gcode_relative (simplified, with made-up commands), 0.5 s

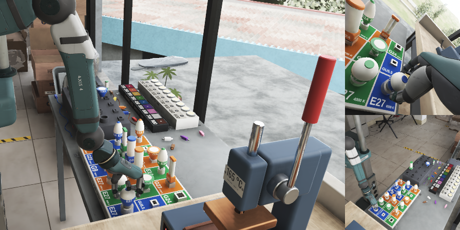R 192 492 100, 0 0 -100, 29 96 -1, 34, tips 14 12 124, 17 78 125, 6 44 70. Base. Camera 1010 195 787, -81 41 -42, 41 91 10

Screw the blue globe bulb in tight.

G91 G1 X0.0 Y0.0 Z0.0 A0.0 B0.0 C0.0 S2.0
M100 (thumb) -5.4 21.6 0.3
M100 (index) 5.7 -19.7 -2.7
